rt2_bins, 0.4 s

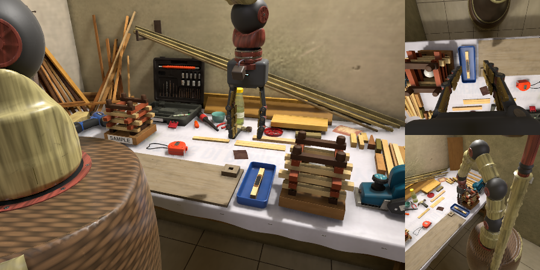R 380 -360 210, 1 -1 -100, 30 95 0, 58. Base. Camera -325 -288 503, 92 6 -40, 5 -100 -3

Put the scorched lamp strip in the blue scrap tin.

0 106 149 147 128 128 128 101 128 128 128
